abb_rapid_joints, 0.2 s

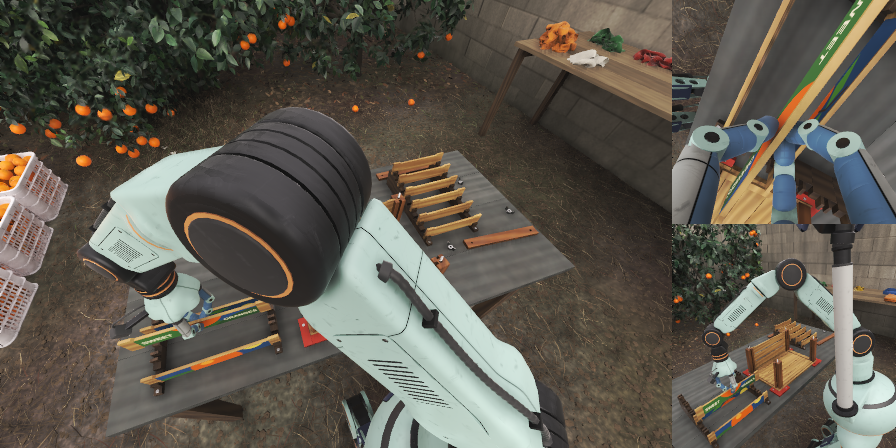R joints -50 34 91 -3 54 52, 316 409 145, -9 -3 -100, 100 0 -9, 3, tips 0 -13 146, 4 5 146, -7 5 145. Torso joints 277. Base. Head -18 52. Camera 44 187 721, 59 -20 -79, -32 -95 0
MoveAbsJ [-49.7,33.8,91.4,-3.4,54.4,51.9], vmax, fine, tool0;
g_MoveTo 2.5;
Set_thumb [0.0,-13.1,146.4];
Set_index [4.5,4.6,145.9];
Set_middle [-6.9,4.6,144.8];
Set_torso [277.3];
Set_base [0.0,0.0,0.0];
Set_head [-18.5,51.9];

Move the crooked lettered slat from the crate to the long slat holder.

MoveAbsJ [-49.4,37.2,92.6,-3.6,49.3,51.1], vmax, fine, tool0;
g_MoveTo 0.0;
Set_thumb [0.0,0.3,139.7];
Set_index [-8.5,-5.1,136.0];
Set_middle [6.2,-3.2,135.9];
Set_base [0.0,-0.1,0.0];
Set_head [-18.4,51.9];
